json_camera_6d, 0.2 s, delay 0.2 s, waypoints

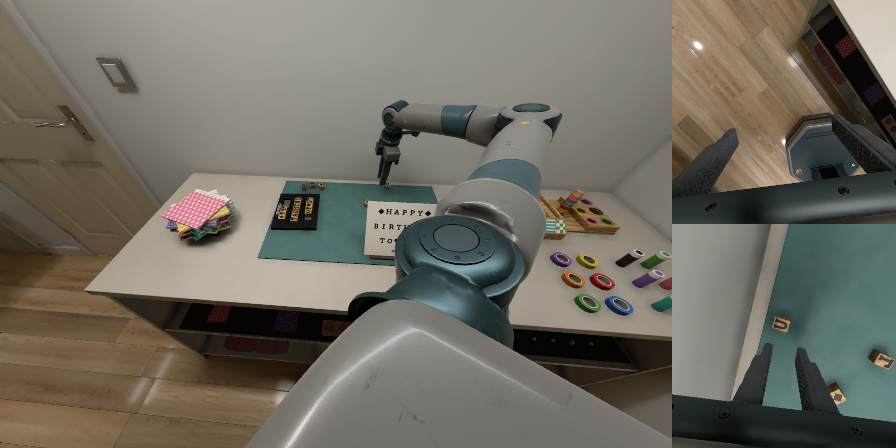R 185 -183 904, -1 60 80, 6 80 -60, 32. L -557 198 261, 0 70 72, 57 -59 57, 128. Base. Head -55 46. Camera 589, 0 -70 -72
{"right": {"position": [0.185, -0.183, 0.904], "rotation": [0.998, -0.041, 0.048, 0.061, 0.798, -0.600], "gripper": 0.032}, "left": {"position": [-0.557, 0.198, 0.261], "rotation": [-0.820, -0.410, 0.398, 0.572, -0.588, 0.572], "gripper": 0.128}, "base": [0.000, 0.000, 0.000], "head": [-0.961, 0.799]}

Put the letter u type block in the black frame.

{"right": {"position": [0.211, -0.189, 0.918], "rotation": [0.997, 0.054, -0.056, -0.077, 0.806, -0.587], "gripper": 0.032}, "left": {"position": [-0.558, 0.199, 0.261], "rotation": [-0.821, -0.411, 0.397, 0.571, -0.589, 0.571], "gripper": 0.128}, "base": [0.000, 0.000, 0.000], "head": [-0.961, 0.799]}
